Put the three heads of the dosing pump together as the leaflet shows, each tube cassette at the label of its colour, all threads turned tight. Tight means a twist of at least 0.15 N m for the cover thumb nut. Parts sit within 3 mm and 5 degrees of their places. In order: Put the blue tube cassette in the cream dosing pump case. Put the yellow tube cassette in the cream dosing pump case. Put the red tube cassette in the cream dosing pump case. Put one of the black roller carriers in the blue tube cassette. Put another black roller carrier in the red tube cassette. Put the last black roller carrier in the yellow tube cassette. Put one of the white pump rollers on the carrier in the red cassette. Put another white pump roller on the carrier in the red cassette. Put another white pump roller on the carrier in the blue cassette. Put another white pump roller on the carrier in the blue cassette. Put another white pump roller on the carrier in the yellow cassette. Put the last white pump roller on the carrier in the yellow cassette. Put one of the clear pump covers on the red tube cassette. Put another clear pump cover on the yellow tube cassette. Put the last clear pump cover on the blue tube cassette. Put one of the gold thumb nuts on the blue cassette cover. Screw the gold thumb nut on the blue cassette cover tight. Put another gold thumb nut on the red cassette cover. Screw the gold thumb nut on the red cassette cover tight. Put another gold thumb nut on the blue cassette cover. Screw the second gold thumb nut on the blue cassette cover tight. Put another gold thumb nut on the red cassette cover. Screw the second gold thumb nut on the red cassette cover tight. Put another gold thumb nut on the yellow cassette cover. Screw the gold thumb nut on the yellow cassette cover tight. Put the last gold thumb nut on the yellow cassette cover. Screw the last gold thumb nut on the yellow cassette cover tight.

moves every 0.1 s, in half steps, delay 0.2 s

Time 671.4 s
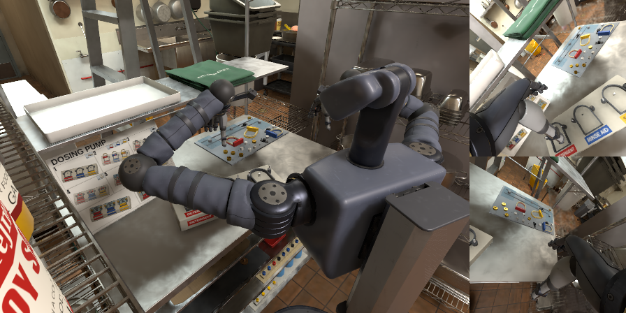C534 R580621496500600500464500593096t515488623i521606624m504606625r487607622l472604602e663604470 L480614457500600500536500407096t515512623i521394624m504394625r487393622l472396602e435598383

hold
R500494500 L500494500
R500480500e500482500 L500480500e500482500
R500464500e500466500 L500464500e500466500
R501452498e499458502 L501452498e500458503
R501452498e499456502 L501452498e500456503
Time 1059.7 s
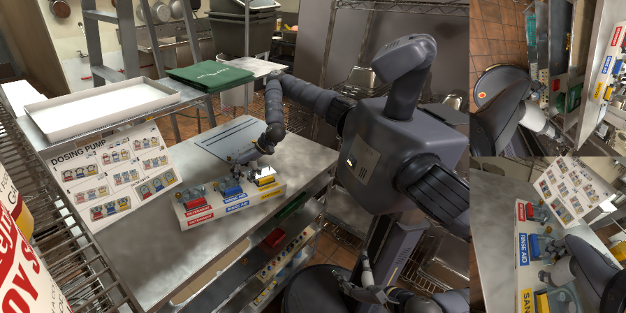C534 R505664458498599486401499512035t515525625i524569626m504580625r488561619l479539560e541594539 L580677371496505600551414506096t515512623i521394624m504394625r487393622l472396602e674651340

R491504505500502500500m499509500r497514503
R488504503499516498500m501498499r498514503
R485504498499532498500m502491499
R483506496500540500500m501490499r499515503
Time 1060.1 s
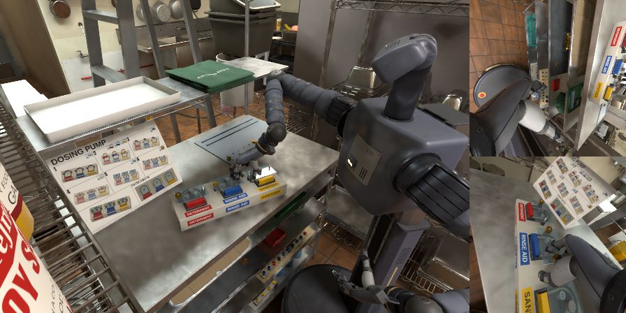C534 R504664458497599486402500520041t515525625i524569626m503592626r487563620l479539560e539593538 L580677371496505600551414506096t515512623i521394624m504394625r487393622l472396602e674651340

R481506495500540500500m501490499r500515503
R482506497499540498500m500486498r501515503e461496456
R483506496497540499500m500485498e464494456
R483506496498538501500m498485497r502515503
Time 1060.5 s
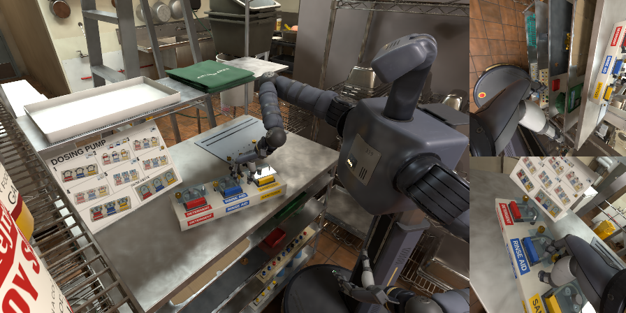C534 R502664457493599488413500549037t515524625i524569626m506585626r488563620l479539560e530592528 L580677371496505600551414506096t515512623i521394624m504394625r487393622l472396602e674651340

R483506496500536500500m497486497
R489506497499522498500m496487497
R493504500497508499500m496489497r502515503
Rm496490497
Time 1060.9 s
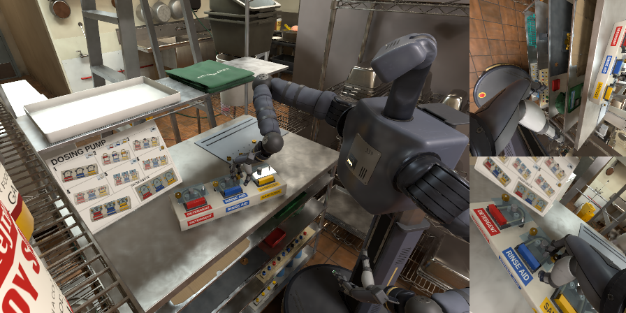C534 R499664456491599490424499565036t515525625i524569626m505582625r488563619l479539560e524592520 L579677371496505600551414506096t515512623i521394624m504394625r487393622l472396602e674651340

Rm496492497
R497506502498502501500m496493498r501514503
R494506501500516500500m496495498
R488506500499532498500m496496498r500514503
R485506502499540498500m496497498
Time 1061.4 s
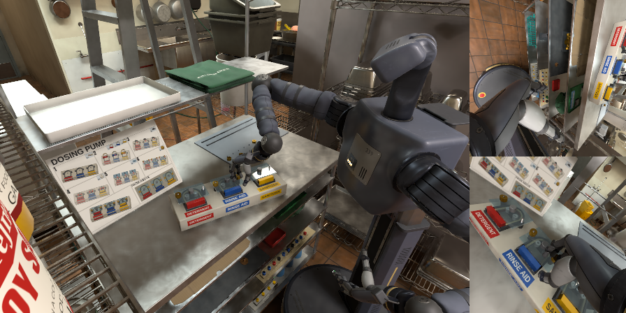C534 R499664456490599490427499569036t515525625i524569626m504582625r488563619l479539560e523593519 L580677371496505600551414506096t515512623i521394624m504394625r487393622l472396602e674651340

R487506506500542500500m498498499r499512503
R488508507498540501500m500502501r498510503e485506472
R489508509497538499500m502505502r498507503
R494508509499524498500m503507503r498504503
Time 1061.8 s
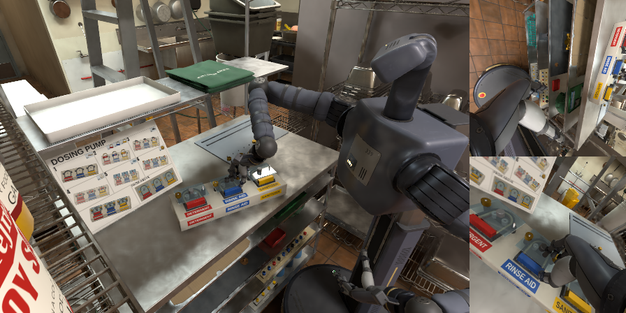C534 R496664455487599494450499587034t515525625i524569626m503579624r488565619l479539560e519594512 L579677371496505600551414506096t515512623i521394624m504394625r487393622l472396602e674651340

R498508508m503510502r498503503
Rm502512502r499502502
R501508506498502501500m500504500r499503503
Rm498496499r500506503
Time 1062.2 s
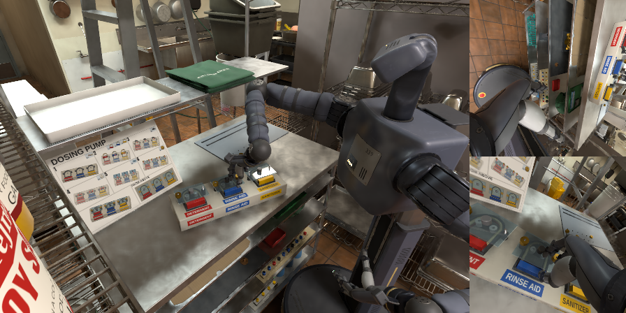C534 R495664456487599495460499591038t515525625i524568625m506589627r487563620l479539560e518594510 L579677371496505600551414506096t515512623i521394624m504394625r487393622l472396602e674651340

Rm498493499r500509503
Rm499507499r500495501
Rm498512499r500493501
Rm497513499
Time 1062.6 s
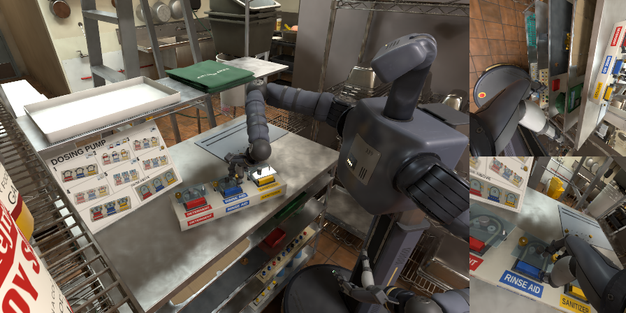C534 R495664456487599495460499592038t515524625i524569626m505587626r488562621l479539560e518595510 L579677371496505600551414506096t515512623i521394624m504394625r487393622l472396602e674651340

Rm499506499r500497500
Rm500501500r500498500
Rm502497500r500497500
Rm503493500
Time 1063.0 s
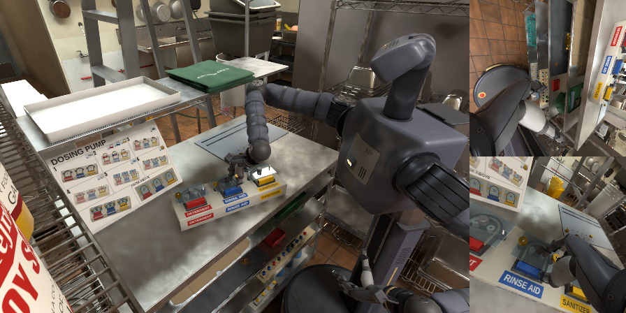C534 R495665456487599495460499592045t515524625i524569626m503600625r488555622l479539560e518595510 L579677371496505600551414506096t515512623i521394624m504394625r487393622l472396602e674651340

R498500501m503490501
Rm502490501
Rm499494501
Rm497500501
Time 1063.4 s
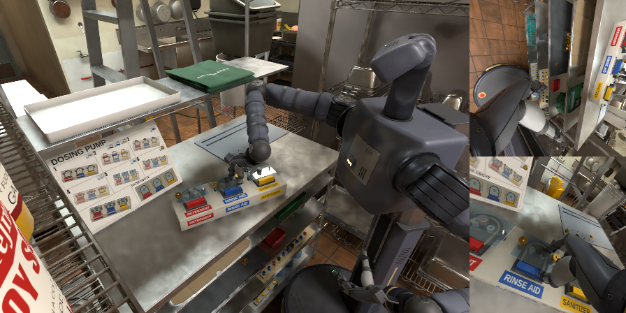C534 R495664456487599495460499592040t515524625i524569626m506591625r488552622l479539560e518595511 L579677371496505600551414506096t515512623i521394624m504394625r487393622l472396602e674651340

Rm495507500
Rm493513499
R503502501499498498500m494514499
R508502502499484498500m498513498
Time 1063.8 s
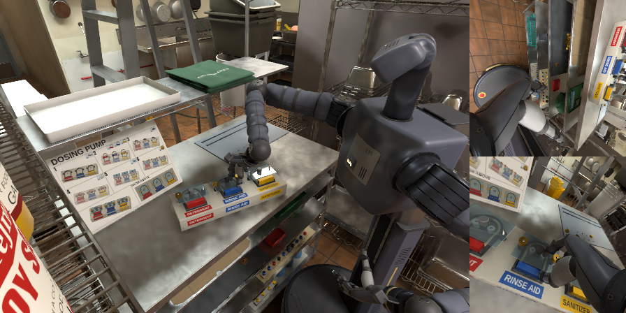C534 R495664456487599495460499592042t515525625i524569626m502595626r488552622l479539560e518595511 L579677371496505600551414506096t515512623i521394624m504394625r487393622l472396602e674651340

R514502503500468500500m504506499
R514502503500462500500m508498499
R513500502498460501500
R513500502498460501500e522490531
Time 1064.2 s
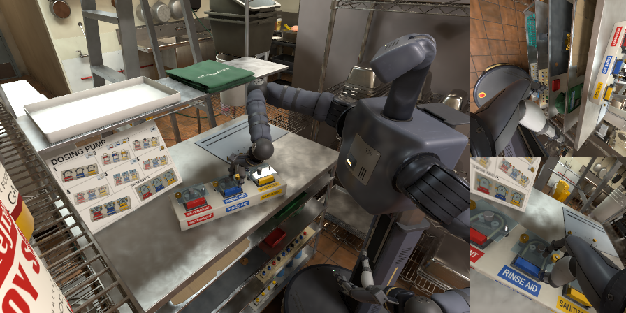C534 R497665457489599493443500582047t515524625i524569626m503606624r488552622l479539560e520594515 L579677371496505600551414506096t515512623i521394624m504394625r487393622l472396602e674651340

R511500503500462500500
R509500504500462500500
R510500505500462500500
R511500507500462500500
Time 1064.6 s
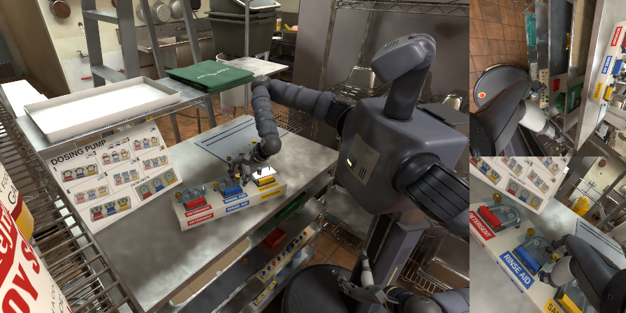C534 R500665457491599489421500562046t515524625i524569626m507602624r488552622l479539560e525593523 L579677371496505600551414506096t515512623i521394624m504394625r487393622l472396602e674651340

R510498505500462500500
R510500505500462500500
R509500506500460500500e543500544
R510500508500460500500e548500548
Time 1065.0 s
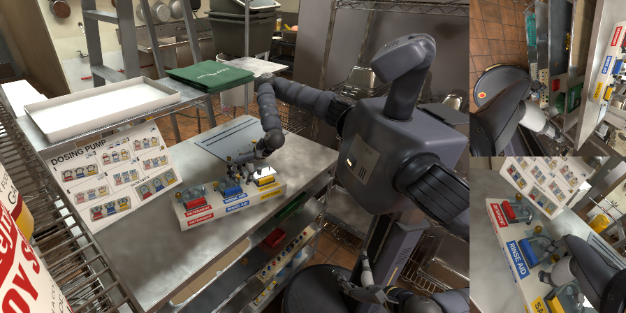C534 R502665458495599487407500536046t515524625i524569626m507602624r488552622l479539560e533594532 L579677371496505600551414506096t515512623i521394624m504394625r487393622l472396602e674651340

R508498509498464501500e548504541
R506500506498480501500
R501500502500494500500
hold
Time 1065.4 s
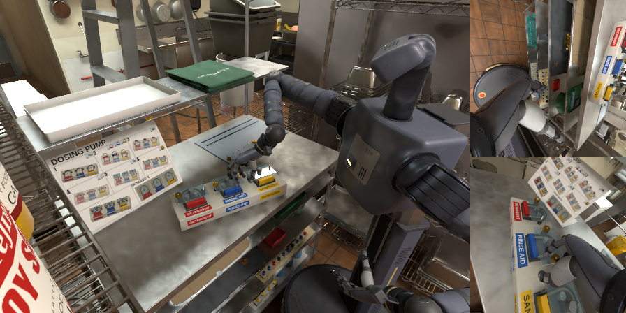C534 R504665460497599486401499513046t515524625i524569626m507602624r488552622l479539560e542594540 L579677371496505600551414506096t515512623i521394624m504394625r487393622l472396602e674651340

hold
hold
hold
Rm499496501r500508501
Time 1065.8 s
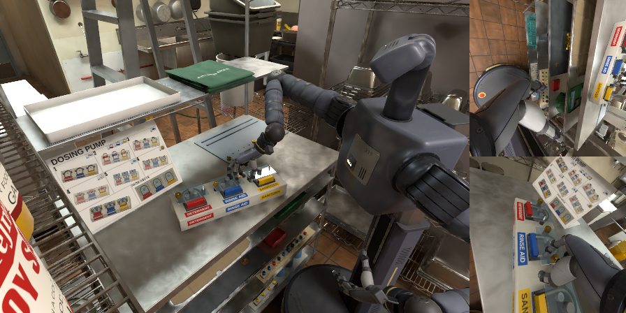C534 R504665459498599486401499512046t515524625i524569626m507602624r488552622l479539560e542594540 L579677371496505600551414506096t515512623i521394624m504394625r487393622l472396602e674651340

Rm498487501r500507500
Rm498487501r500507499
Rm498487501r501507499
Rm498487500r501507499
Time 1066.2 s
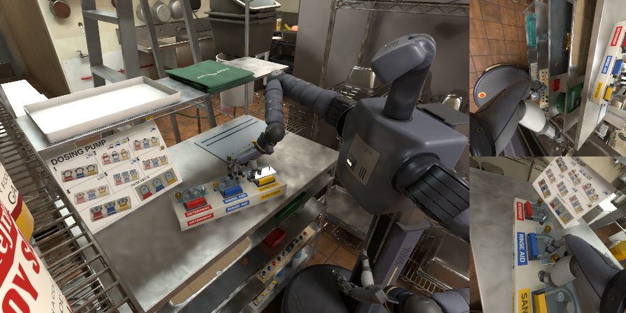C534 R504665460498599486401499513042t515524625i524569626m505594625r488556621l479539560e542594540 L579677371496505600551414506096t515512623i521394624m504394625r487393622l472396602e674651340

Rm498487499r501508499
Rm498486499r501510501
Rm498486498r500514504
Rm499485498r498514504
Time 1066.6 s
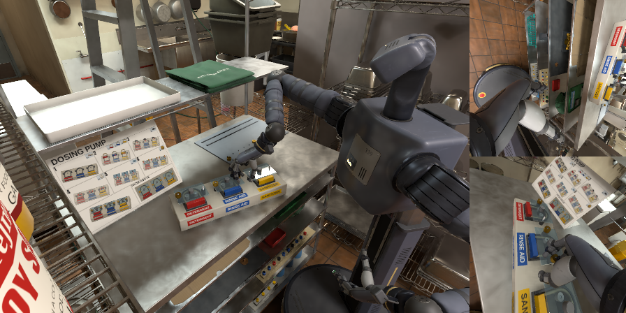C534 R504664460497599487401499513038t515525625i524569626m503587625r489558617l479539560e542594540 L579677371496505600551414506096t515512623i521394624m504394625r487393622l472396602e674651340

Rm500485497r497514504
R503504501499500498500m501485497r496514504
R501504502m502485497r496514504
R501504502499502498500m502485497
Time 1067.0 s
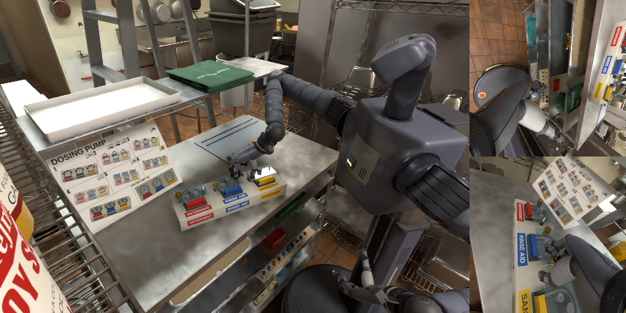C534 R504664459497599487401499512037t515525625i524569626m503586626r488559617l479539560e541594540 L579677371496505600551414506096t515512623i521394624m504394625r487393622l472396602e674651340

R497504502499516498500m501489498r498514504
R490506499499532498500m500499500r501514503
R486508497500540500500m498511503r503512503
R486508497500540500500m495515503r503511503
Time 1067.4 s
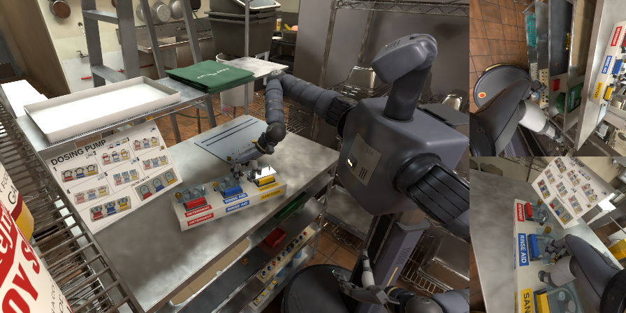C534 R504664458497599486402499520030t515525625i524569626m506572623r486564619l479539560e538593536 L580677371496505600551414506096t515512623i521394624m504394625r487393622l472396602e674651340

R482508497499540498500r504507503e459496457
R479508501499542498500m494515502r503504502e462496453
R480508505499542498500m494515502r501501502
R483508506501538497500r498500502
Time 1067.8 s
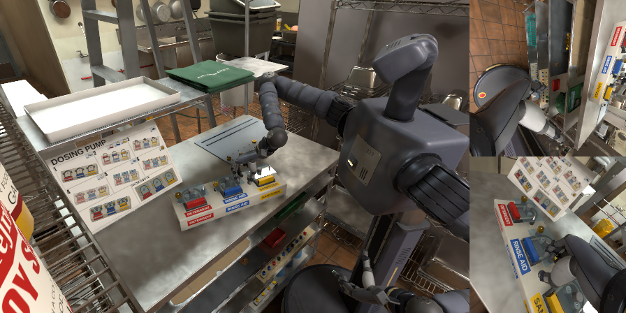C534 R502664456492599488414499551031t515525625i524569626m504573624r490567620l479539560e528592526 L580677371496505600551414506096t515512623i521394624m504394625r487393622l472396602e674651340

R487510510501524497500m497515502r496499502
Rm500515503r496501502
R498510513m503515503r496503502
R498510513499502498500m505515503r496506502
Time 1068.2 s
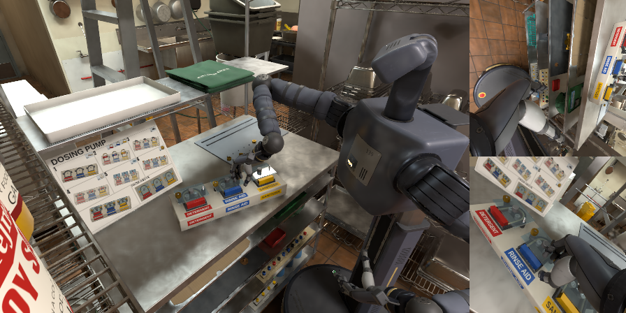C534 R500664455490599490424499565031t515525625i524569626m502573623r487564622l479539560e524593521 L580677370496505600551414506096t515512623i521394624m504394625r487393622l472396602e674651340

R495510510499504498500m505515502r499508500
R491510508499518498500m503515502r502509499
R487508506499532498500m498515501r503508499
R485506502499538498500m496502500r503511501e481504469
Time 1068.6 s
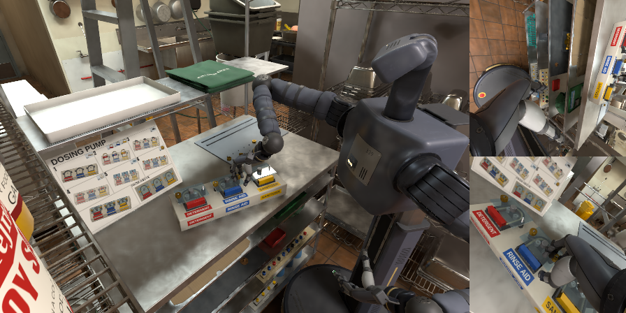C534 R499664456490599490428499569038t515525625i524569626m508587626r486563620l479539560e523593520 L579677371496505600551414506096t515512623i521394624m504394625r487393622l472396602e674651340

R484504501498540501500m494493499r504514503e482502467
R482504502498540501500m495485499r503512503
R482504502498536501500m495485498
R487504501500522500500m495485498r502509503
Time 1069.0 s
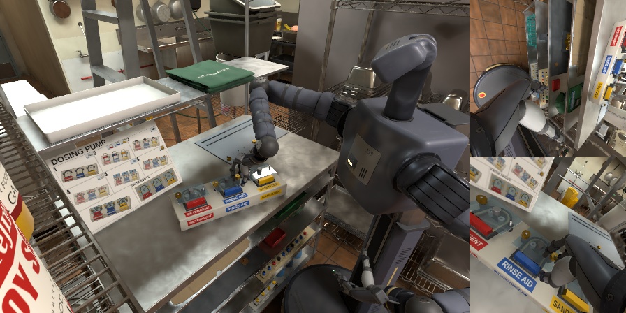C534 R498664456488599493448500585041t515524625i524569626m506592626r488565619l479539560e519594513 L580677371496505600551414506096t515512623i521394624m504394625r487393622l472396602e674651340

Rr501509503
hold
Rr501510503
R496504500498504501500r501510503
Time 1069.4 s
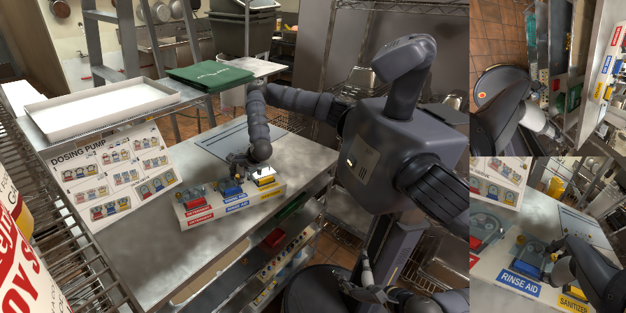C534 R496664457487599495460499592040t515524625i524569626m504590626r488563619l479539560e518595511 L579677371496505600551414506096t515512623i521394624m504394625r487393622l472396602e674651340

R491504501498518501500
R487504501497532499500r502511503e492494479
R485504502497538499500r503511503e490486473
R488504503498538501500r504512503e492498479
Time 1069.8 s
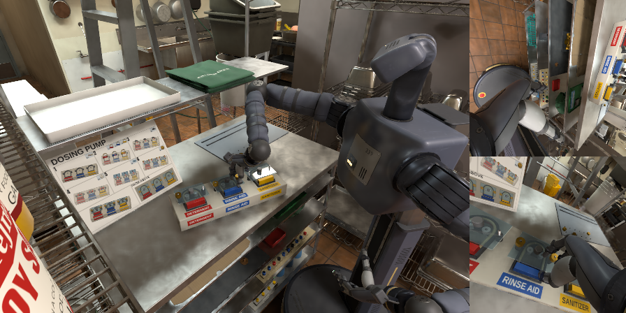C534 R495664457487599497474500597040t515524625i524569626m504590626r487563619l479539560e517594509 L579677371496505600551414506096t515512623i521394624m504394625r487393622l472396602e674651340

R489504502498524501500e496510493
hold
hold
R496506500501502502500
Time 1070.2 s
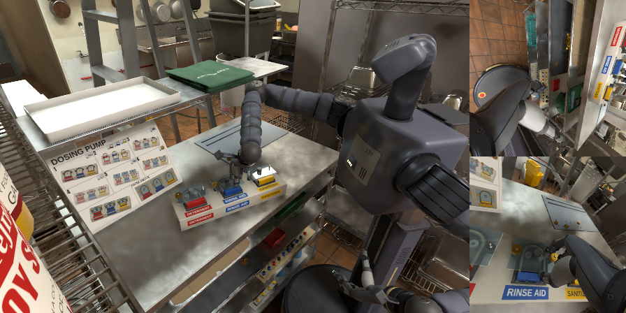C534 R494664457487599498488500599040t515524625i524569626m505590626r487564620l479539560e516594507 L580677371496505600551414506096t515512623i521394624m504394625r487393622l472396602e674651340

Rr504511503
Rr504510503
Rm496496500r502493501
Rm496500500r501493501
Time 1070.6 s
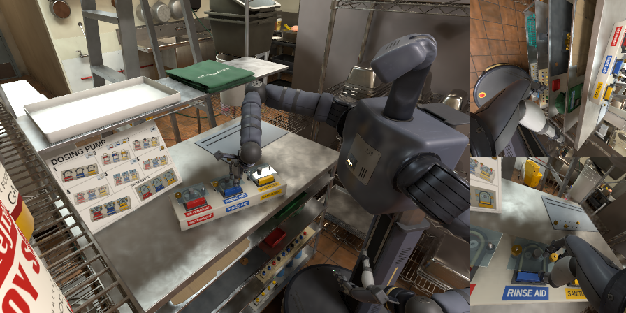C534 R494664457486599499488499599040t515524625i524569626m506590626r487564620l479539560e516595506 L580677371496505600551414506096t515512623i521394624m504394625r487393622l472396602e674651340

Rm496505500
R500504500m497510500r500498500
Rm501514500r501498500
Rm504514499
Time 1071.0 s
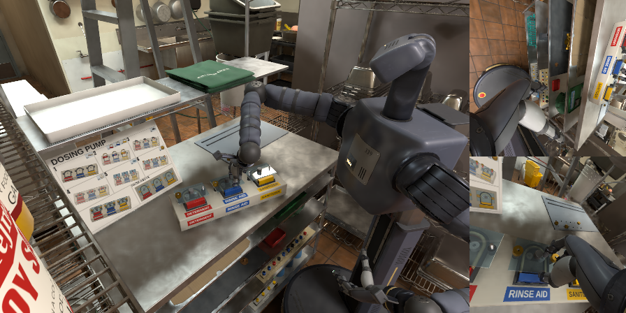C534 R493664457486599499488499599041t515524625i524569626m503593626r488557621l479539560e516595506 L579677371496505600551414506096t515512623i521394624m504394625r487393622l472396602e674651340

Rm508509499
Rm508499500
Rm506493501
hold
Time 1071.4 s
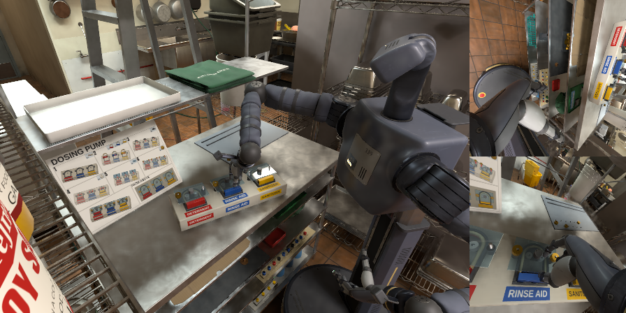C534 R493665458486599499489499599048t515524625i524569626m510606625r489555620l479539560e516595506 L579677371496505600551414506096t515512623i521394624m504394625r487393622l472396602e674651340

Rm501496500
hold
hold
R500484500e503476501
R500470500e504460500
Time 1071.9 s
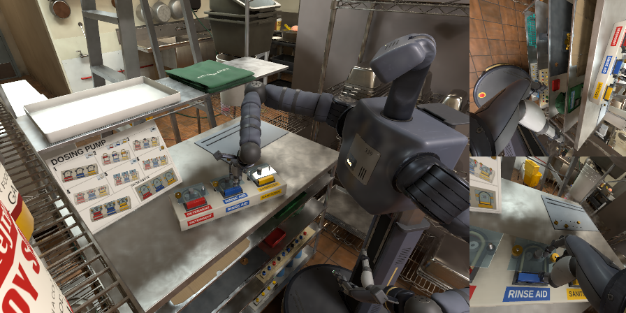C534 R493665458486599499489500599045t515524625i524569626m513599625r489555620l479539560e516595506 L579677371496505600551414506096t515512623i521394624m504394625r487393622l472396602e674651340

R500476500e503472498
R500492500
hold
hold
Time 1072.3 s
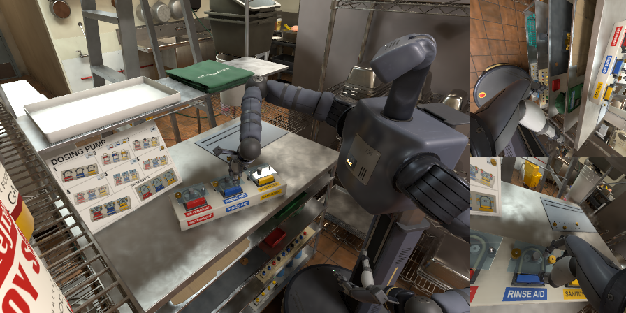C534 R493660458486599499489500599045t515524625i524569626m513599626r489555620l479539560e517589506 L579677371496505600551414506096t515512623i521394624m504394625r487393622l472396602e674651340

R500486500t500501500i500499500m493497500r500488489e502482496
R500474504m493489500r501480460e508462502
R499484529499496498500i500499500m495489500r501488448e517472525
R495502557499492498500m499488500e526494554
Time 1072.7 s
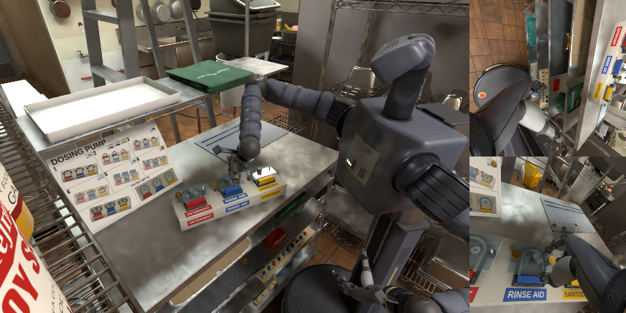C534 R493657458486599498488500599040t515525625i524568626m507592626r490536592l479539560e517585506 L579677371496505600551414506096t515512623i521394624m504394625r487393622l472396602e674651340

R493514584500488496500m500488500e538506573
R491520600501486494500m500488500e548508583
R490526602501486494500m500488500e555522586
R491530600501486494500t500501500i500499500m500498500e559532581
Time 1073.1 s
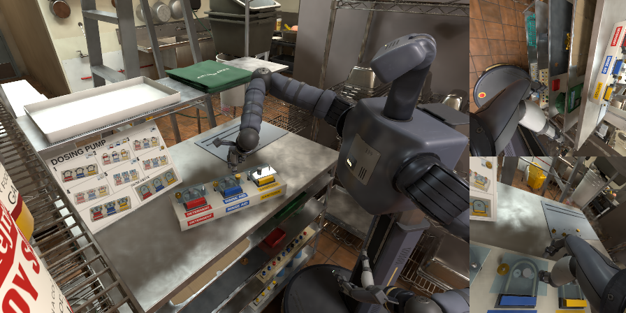C534 R491661477490599497479500598032t515525625i524568626m506577626r490540566l479539560e526585521 L579677371496505600551414506096t515512623i521394624m504394625r487393622l472396602e674651340

R491532600503486493500t500509498i499496499m500499499r500501499l500501499e562528575
R491532600503486493500t500500499i500500499m500496500r500501500e564522566
R491534600503486493500t500498500i500501500e565530561
R491534600504486495500m500495500l500500501e568540557
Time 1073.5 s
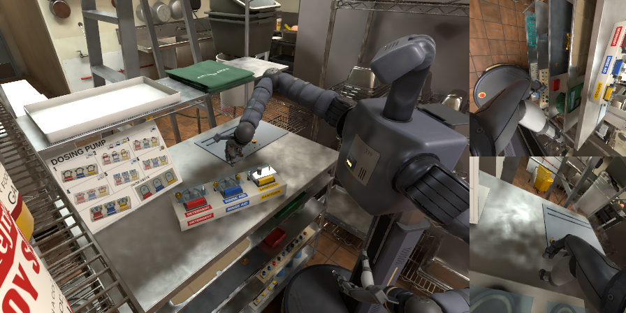C534 R489667496495600498470501595024t515530624i523566625m506574625r490540566l479539559e539591537 L579677371496505600551414506096t515512623i521394624m504394625r487393622l472396602e674651339

R491534600504488495500t500503500i500499500m500499499l500499500e565538549
R491532597502488496500t500499500i500500501m500498500l500499500
R494528581502488496500t500499500i500501500
R496520559502492499500i500501500
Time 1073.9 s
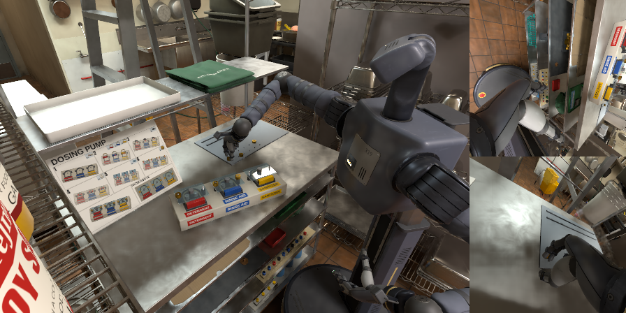C534 R488674518499600499460500592025t515528624i524567625m506570625r490541566l478539559e553599548 L579677371496505600551414506096t515512623i521394624m504394625r487393622l472396602e674651340

R495510531
R498502508500498500500
hold
hold
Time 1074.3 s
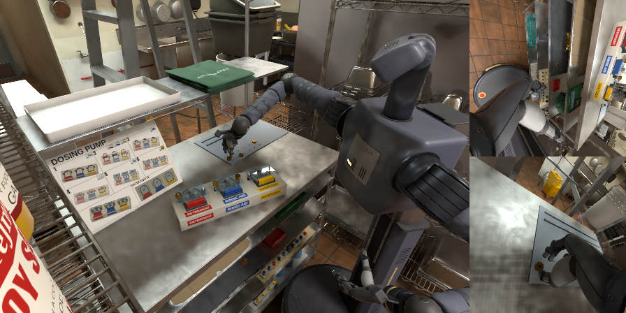C534 R487677527500600500457500590027t515526624i524568625m506568626r490541566l478539559e558601550 L579677371496505600551414506096t515512623i521394624m504394625r487393622l472396602e674651340

R500500500
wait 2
R500512500
R500522500503500501500
R500526500
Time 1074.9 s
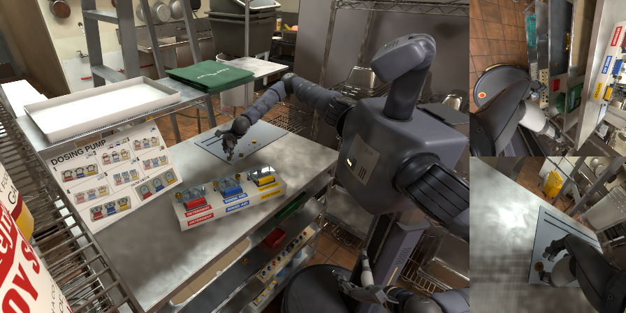C534 R487678527500600500456500590027t515526624i524568625m506568626r490541566l478539559e558601550 L579677371496505600551414506096t515512623i521394624m504394625r487393622l472396602e674651340

R500524500
R500518500
R502512499
R502506499
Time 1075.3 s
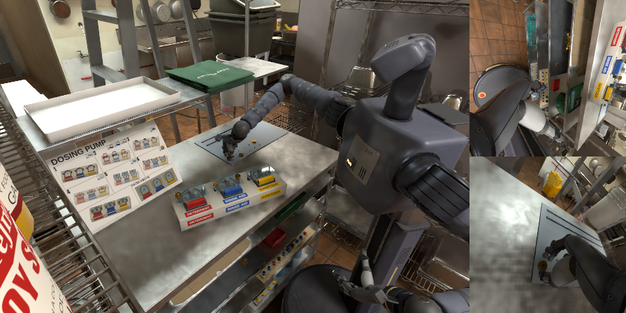C534 R487683527500600501456499590027t515526624i524568625m506568626r490541566l478539559e556602549 L579677371496505600551414506096t515512623i521394624m504394625r487393622l472396602e674651340

hold
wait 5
Rt500505500i500495500m500495500
hold
Ri500495500m500494500
